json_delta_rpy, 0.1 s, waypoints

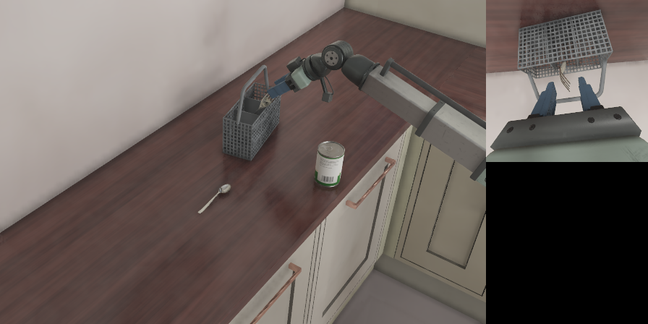R 848 -485 195, 70 -28 -66, 36 93 -2, 44. Camera 864 998 1065, 4 -79 -61, -100 -7 2

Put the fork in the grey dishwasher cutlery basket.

{"arm": {"position": {"x": -24.0, "y": 9.2, "z": 53.5}, "grip": 0.63}}
